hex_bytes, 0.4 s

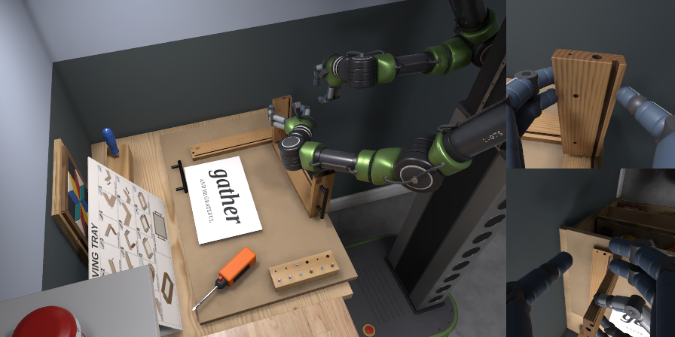R 190 875 1045, -22 91 36, 39 42 -82, 35, tips 0 -27 145, 12 26 146, -12 26 146. L 75 905 997, -35 20 92, 93 1 35, 53, tips 0 32 144, 12 -38 147, -12 -38 146. Base. Camera 1951, -2 77 64, 100 3 0

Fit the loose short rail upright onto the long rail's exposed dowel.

80B80A7FB800800800B8280080080080080080080080080079480680B800800800B23800800800800800800800800800800800800
